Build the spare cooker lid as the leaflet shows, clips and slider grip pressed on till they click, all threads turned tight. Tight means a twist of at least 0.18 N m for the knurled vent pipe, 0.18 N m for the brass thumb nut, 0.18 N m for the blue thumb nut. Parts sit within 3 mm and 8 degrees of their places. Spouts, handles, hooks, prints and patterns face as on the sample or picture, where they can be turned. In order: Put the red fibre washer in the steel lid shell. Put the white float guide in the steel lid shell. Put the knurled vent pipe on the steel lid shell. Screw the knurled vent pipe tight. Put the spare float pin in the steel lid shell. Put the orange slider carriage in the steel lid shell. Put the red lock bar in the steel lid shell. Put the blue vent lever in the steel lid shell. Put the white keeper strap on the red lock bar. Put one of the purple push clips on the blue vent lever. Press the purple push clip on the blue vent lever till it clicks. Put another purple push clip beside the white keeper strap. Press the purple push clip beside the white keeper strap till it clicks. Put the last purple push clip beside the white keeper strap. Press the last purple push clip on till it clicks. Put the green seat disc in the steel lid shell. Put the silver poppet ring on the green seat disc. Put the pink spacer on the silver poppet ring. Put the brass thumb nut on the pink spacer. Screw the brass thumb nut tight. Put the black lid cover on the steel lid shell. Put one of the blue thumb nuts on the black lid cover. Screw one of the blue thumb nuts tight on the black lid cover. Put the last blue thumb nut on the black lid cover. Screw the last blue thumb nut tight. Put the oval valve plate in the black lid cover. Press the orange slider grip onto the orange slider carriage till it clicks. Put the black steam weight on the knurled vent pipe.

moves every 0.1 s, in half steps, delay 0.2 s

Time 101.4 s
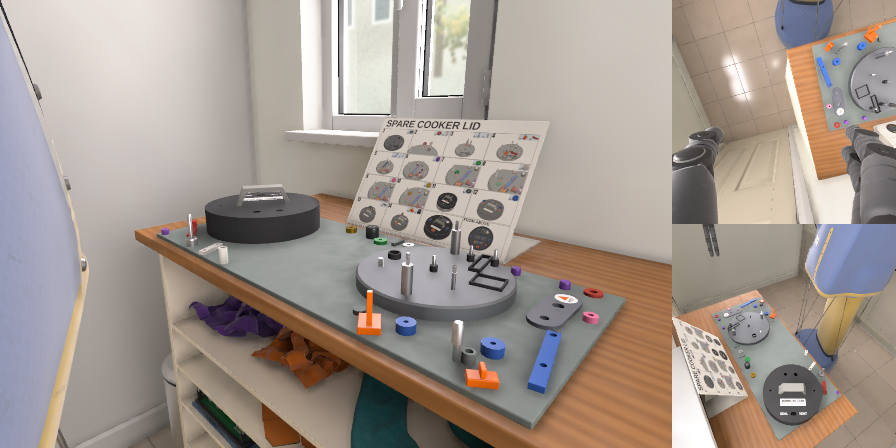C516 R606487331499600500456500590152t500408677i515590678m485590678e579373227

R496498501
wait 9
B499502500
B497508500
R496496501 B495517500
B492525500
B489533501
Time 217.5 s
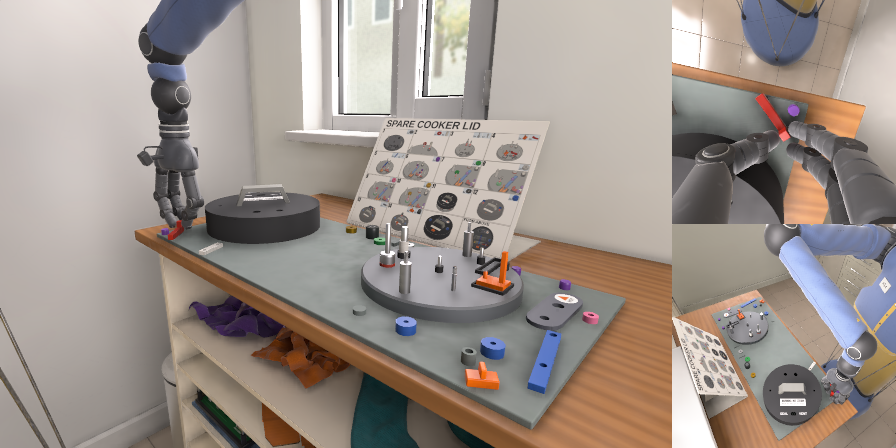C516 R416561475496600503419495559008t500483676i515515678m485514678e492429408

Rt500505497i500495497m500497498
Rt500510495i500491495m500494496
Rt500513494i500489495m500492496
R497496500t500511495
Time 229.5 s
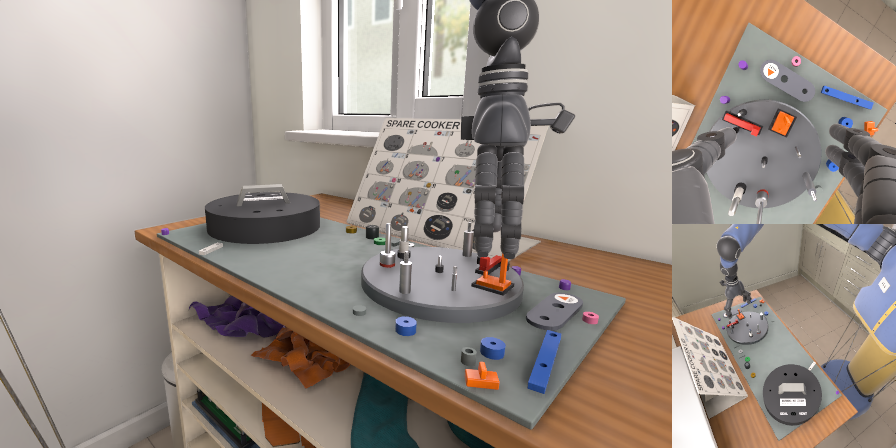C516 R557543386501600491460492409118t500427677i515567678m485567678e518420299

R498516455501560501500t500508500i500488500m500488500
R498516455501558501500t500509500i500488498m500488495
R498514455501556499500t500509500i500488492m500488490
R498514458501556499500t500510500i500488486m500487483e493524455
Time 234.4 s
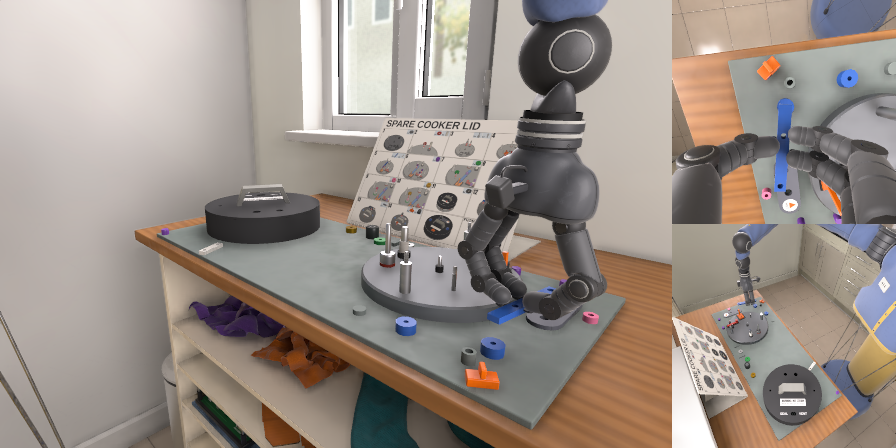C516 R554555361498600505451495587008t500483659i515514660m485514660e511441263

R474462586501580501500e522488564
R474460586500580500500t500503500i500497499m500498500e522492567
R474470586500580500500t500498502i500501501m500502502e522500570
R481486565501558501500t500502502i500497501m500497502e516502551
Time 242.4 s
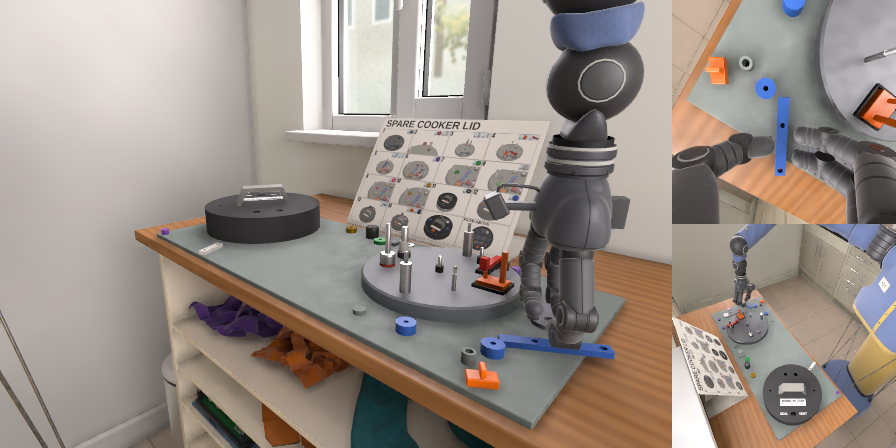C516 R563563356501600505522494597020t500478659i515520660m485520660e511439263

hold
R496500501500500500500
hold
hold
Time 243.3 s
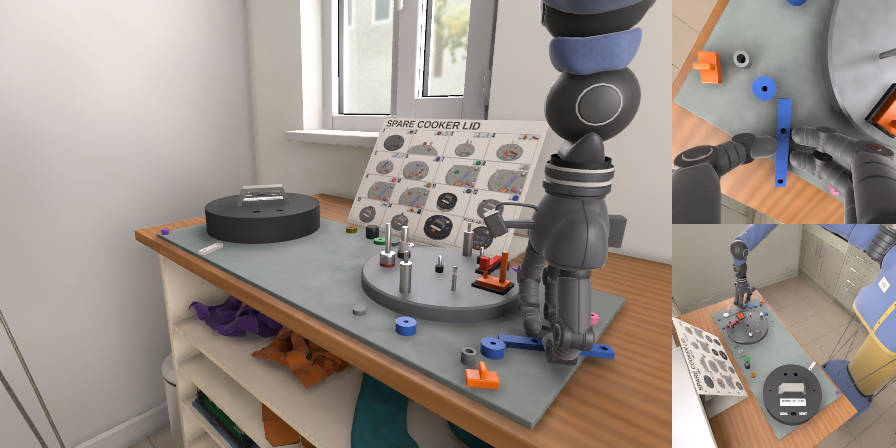C516 R563567356501600505522495597013t500481659i515517660m485517660e511440264

Rt500503500i500495500m500495500
Rt500499499i500499499m500499499
Rt500502498i500498498m500498498
Rt500504496i500497497m500497497
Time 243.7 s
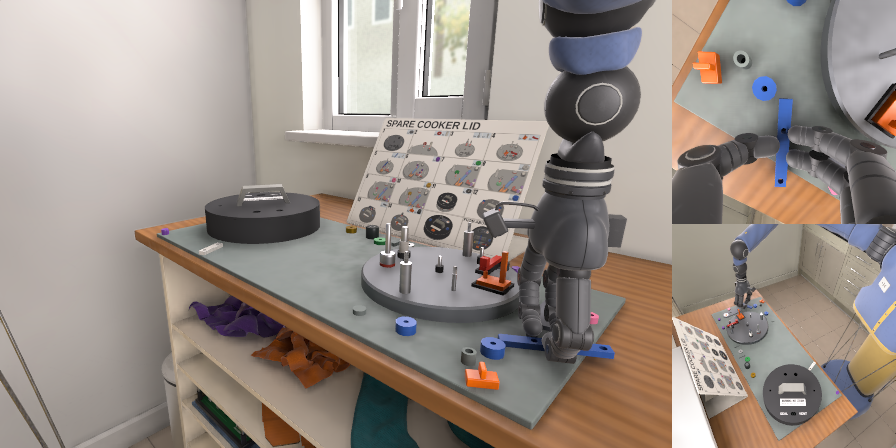C516 R563567356501600505522495597008t500483660i515514661m485514661e511440264

Rt500505497
R497494500
R497482500t500505497i500496498m500496498
R497468503
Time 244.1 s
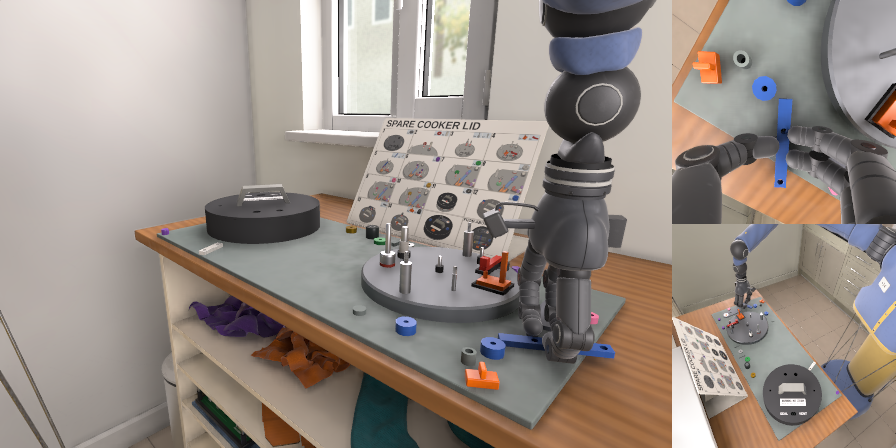C516 R563567356501600505522495597008t500483659i515514660m485514660e511440264

R494448511500504500500
R487432524500510500500
R474428554500522500500e508474529
R462436580499532501500e517472553
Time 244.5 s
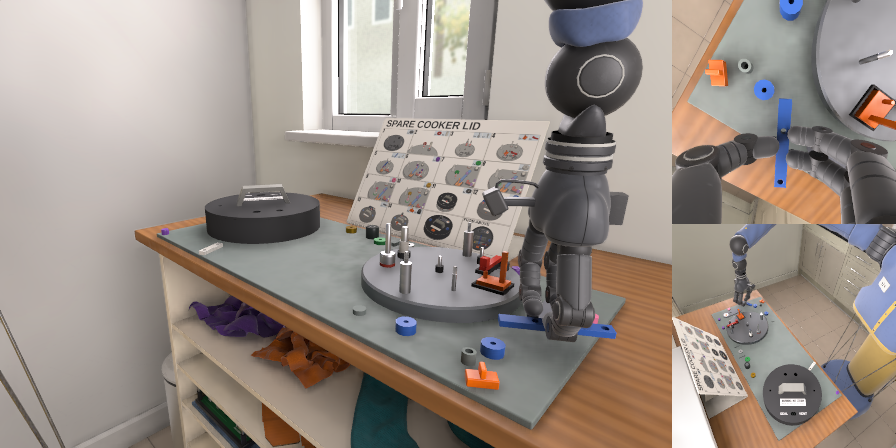C516 R562559357501600506524494597008t500483659i515514660m485514660e511438263

R455450603499536501500e524478569
R450464610500538500500e525486576
R449474612500536500500e526494583
R451484602500534500500e520480585
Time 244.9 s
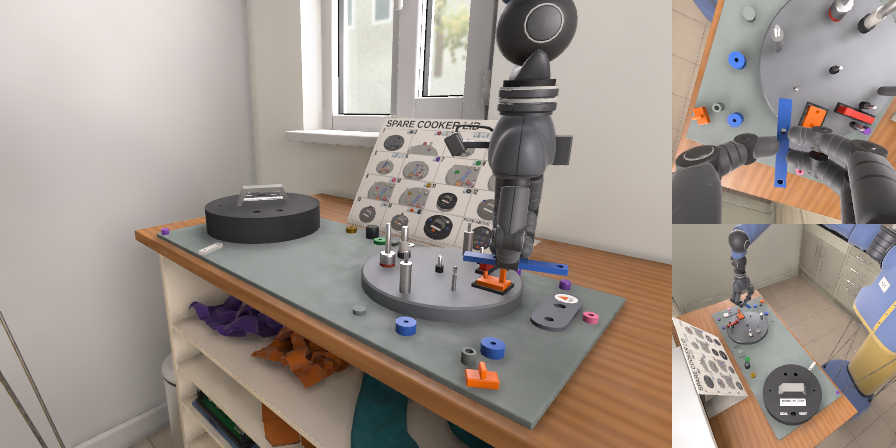C516 R555547376502600505546495589008t500483659i515514660m485514660e513432273

R460506582500528500500e515476577
R471526560501520501500e513496557
R484538532501510501500e512520530
R493536510e508524512
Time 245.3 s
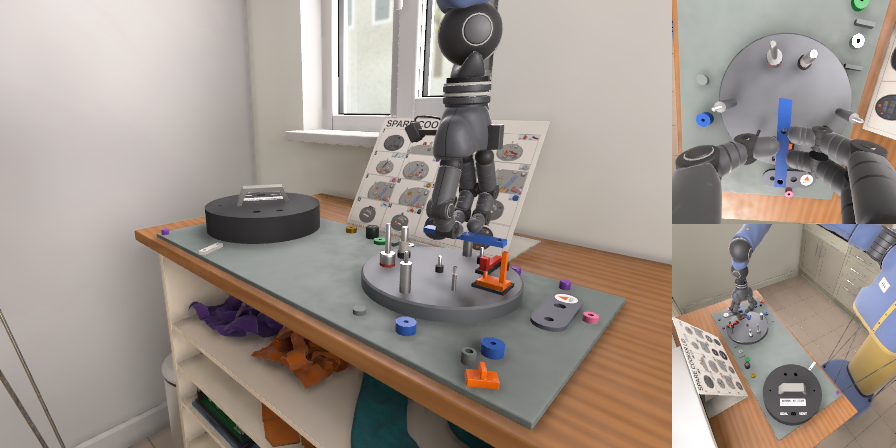C516 R546546396504600504565495576008t500483659i515514660m485514660e518427291

R499522499
R499510499
hold
R497498503
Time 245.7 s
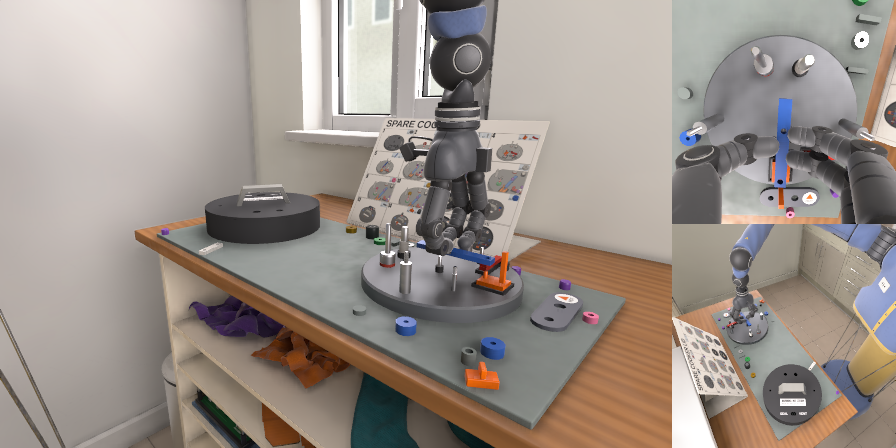C516 R545553398503600504567495574008t500483659i515514660m485514660e520429296

R496498501
hold
hold
hold
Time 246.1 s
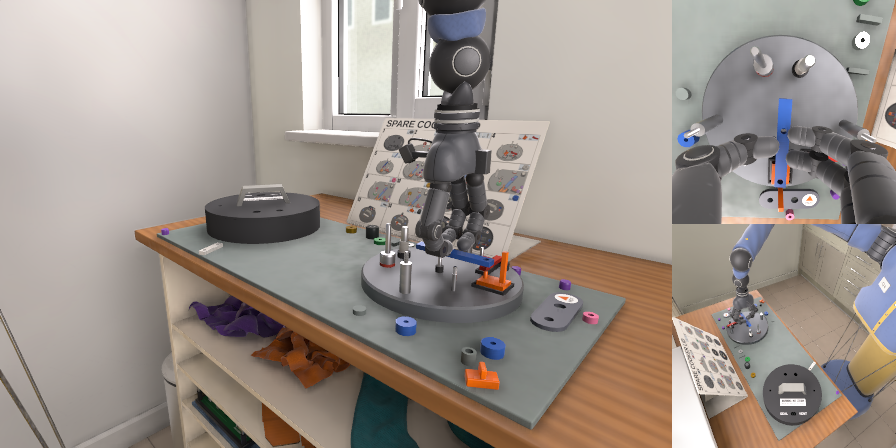C516 R545554398503600504567495574008t500483659i515514660m485514660e520430296

R497498503
R496500504
R496502504
R499502501
R500502500
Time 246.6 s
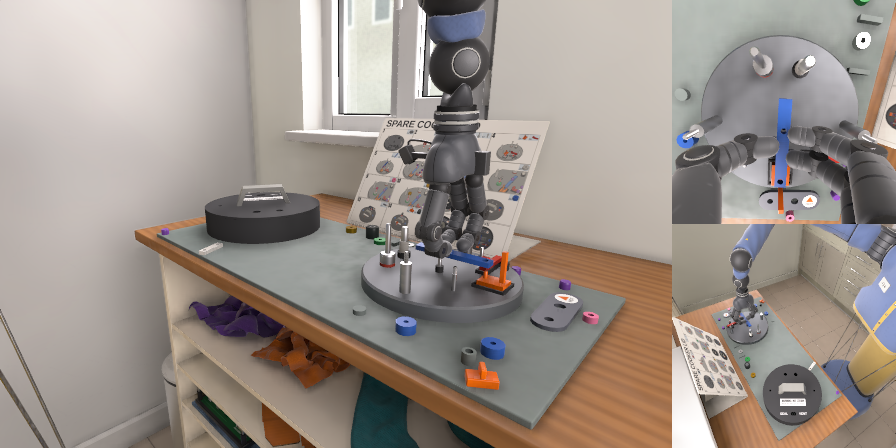C516 R545554398503600504567495574008t500483659i515514660m485514660e520430296

hold
R497502500
R497506500
R497508500
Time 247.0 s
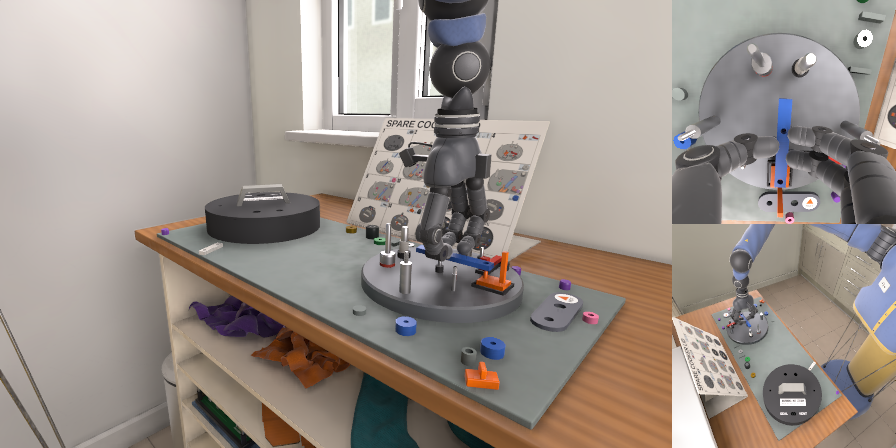C516 R545555398503600504567495574008t500483659i515514660m485514660e520431296

R499508501
R497508503
R496508501
R497504500
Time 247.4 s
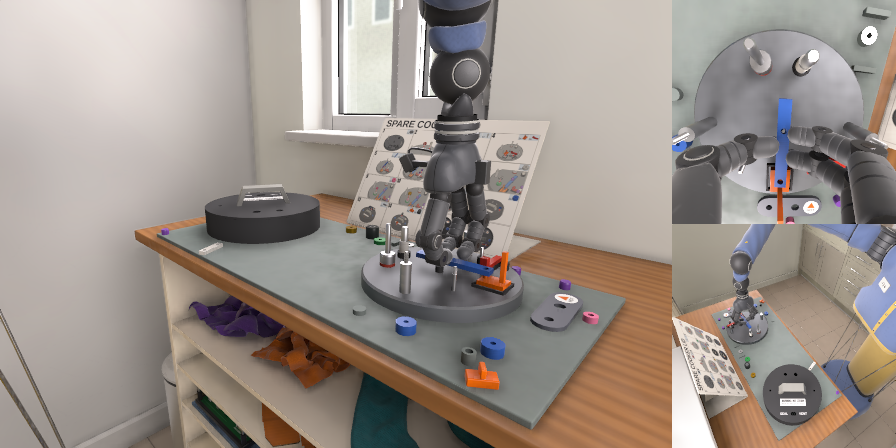C516 R545558398503600504567495574008t500483659i515514660m485514660e520432296

R497500500
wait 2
Rt500503498i500498499m500498499
Rt500500499i500499500m500499500
Rt500498500i500502500m500502500
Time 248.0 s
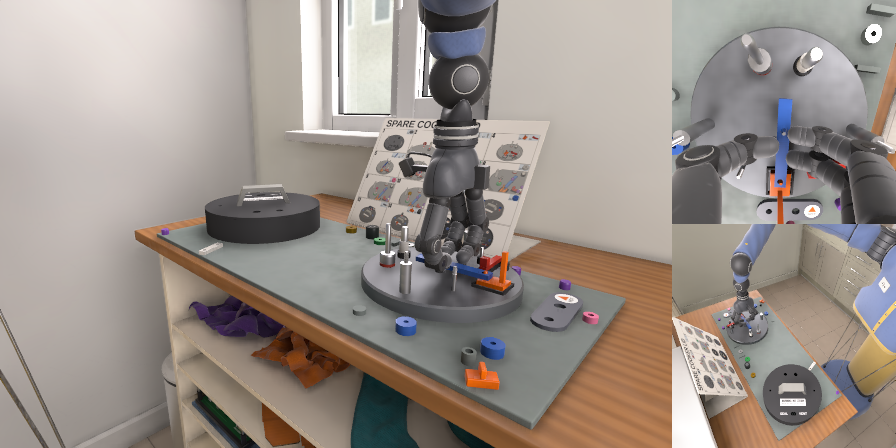C516 R545559398503600504567495574008t500483659i515514660m485514660e521433296

Rt500497500i500503500m500503500
Rt500495500i500506500m500506500
Ri500506500m500506500
Rt500498500
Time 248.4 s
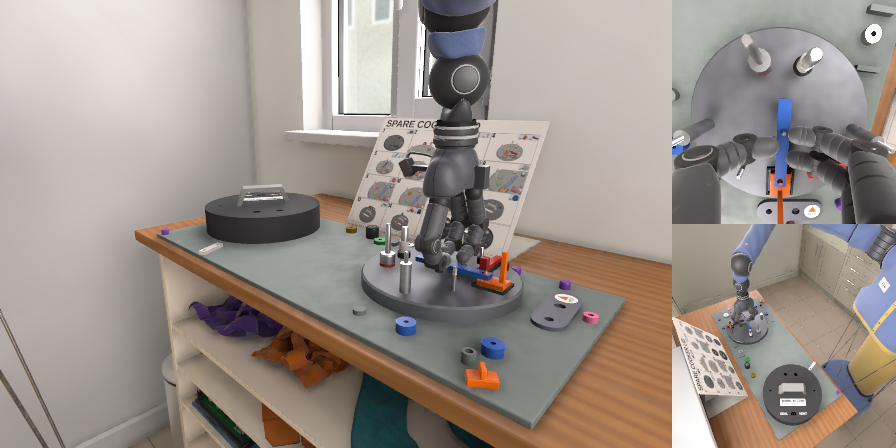C516 R545559398503600504567495574011t500481658i515515660m485515660e521433296

hold
hold
hold
R497496500
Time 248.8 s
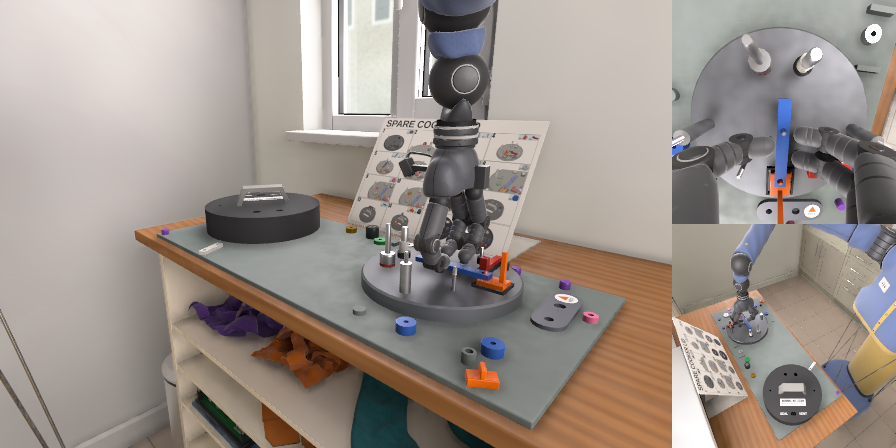C516 R545559398503600504567495574020t500478658i515521660m485521660e521433296

R497494500
R497484500
R497468503
R493446504500498500500e493472496
R484424507500490500500e490460495
R456424517500474500500e490458501
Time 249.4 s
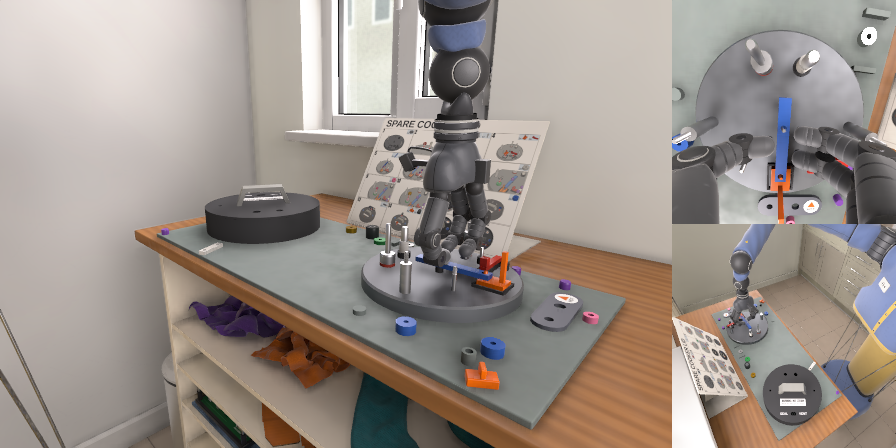C516 R545556398503600504567495574020t500478658i515521660m485521660e520432296

R417448532497456500500e495466518
R391480545497444500500e500480535
R381504552499438501500e504488545
R378518552499438501500
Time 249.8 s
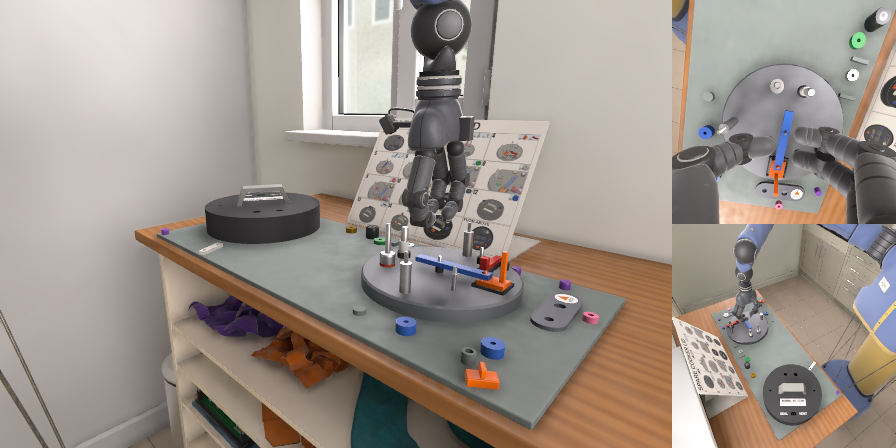C516 R536542402503600505552495585020t500478658i515521660m485521660e518423297

R378522549499438501500
R376522549499438501500
R377520550499440501500e505500578
R377522550499440501500e502498586
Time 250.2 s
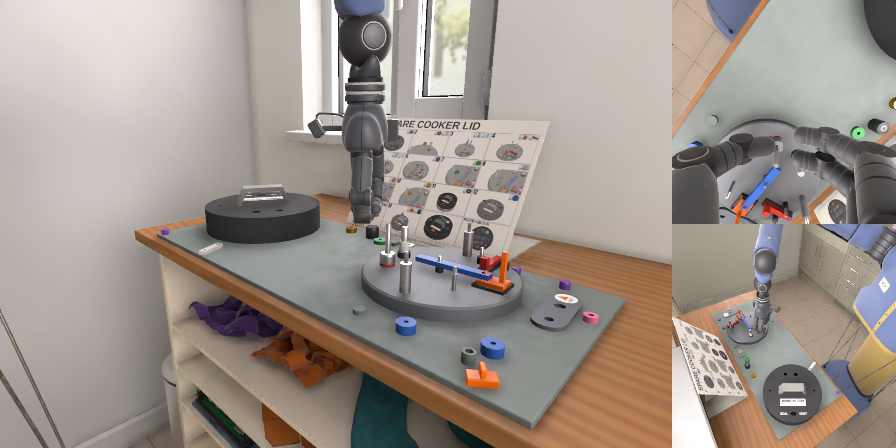C516 R510545413501600504509496600020t500478658i515521660m485521660e519421309

R377522550499440501500e500506593
R377522550499438501500e497508599
R378520549500438500500e490508606
R378520549500440500500e487506606
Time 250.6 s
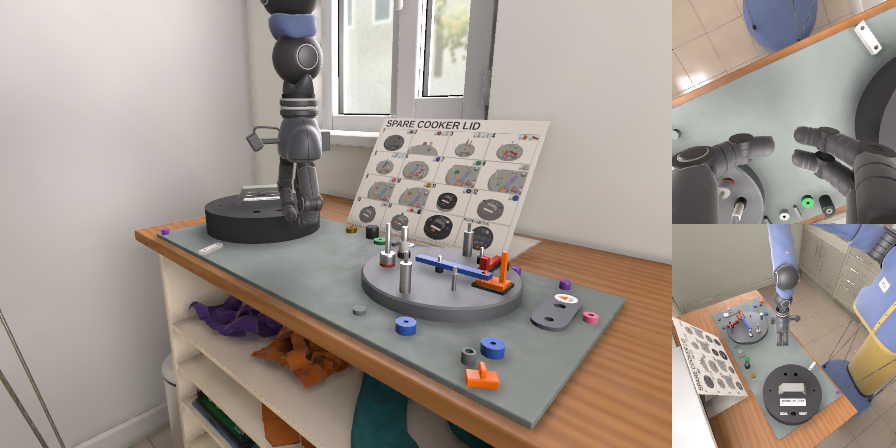C516 R484550424499600503464497593020t500478658i515521660m485521660e520420329

R381520549500442500500e480510613
R388520545499446501500e479516606
R403518537499452501500e478516590
R426518529501462501500e480514569
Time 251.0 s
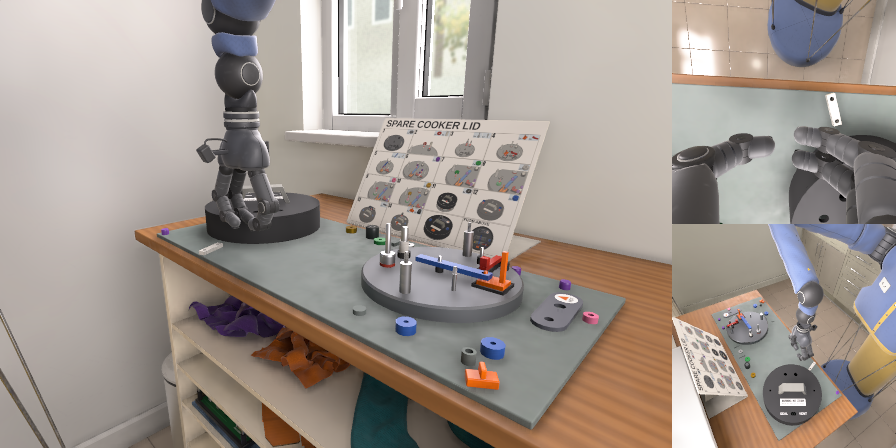C516 R459555434499600502426498567020t500478658i515521660m485521660e516420355

R448518521501474501500
R470514512501486501500
hold
hold
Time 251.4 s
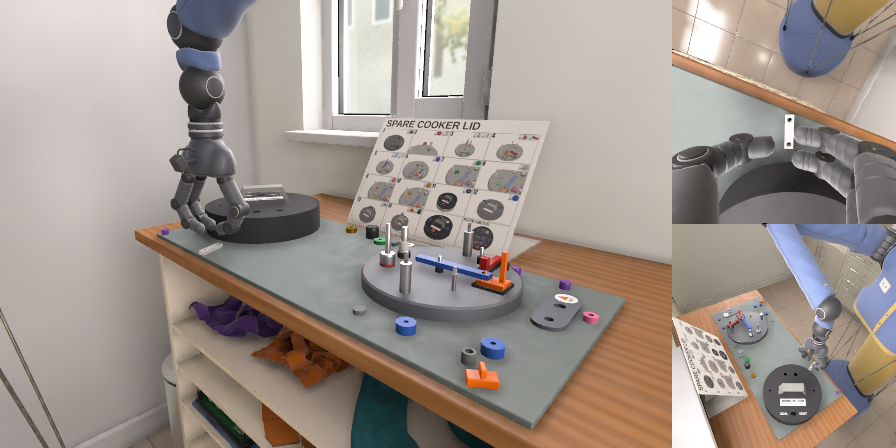C516 R442559441498600501410498543020t500478658i515521660m485521660e511423373

R497498500
R496498501
hold
hold
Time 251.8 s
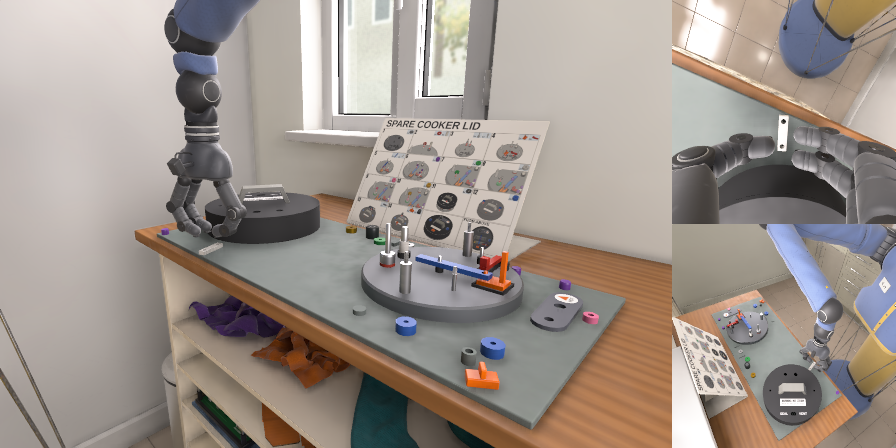C516 R441560441497600501409497541020t500478658i515521660m485521660e511424374

R499500501
hold
hold
hold
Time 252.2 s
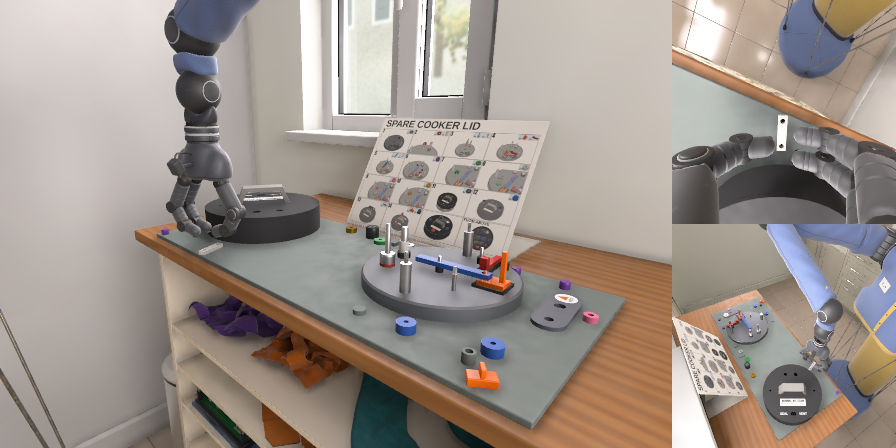C516 R441561442497600501409497541020t500478658i515521660m485521660e511424374

R497512500
R497526500
R497528500
R499520501
R497510500
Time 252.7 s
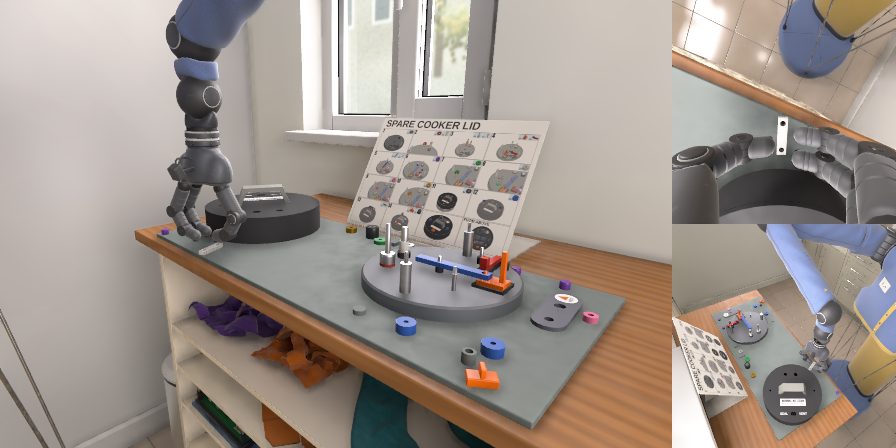C516 R441563442497600501409497541020t500478658i515521660m485521660e511427375

hold
hold
hold
Rt500507500i500495500m500495500
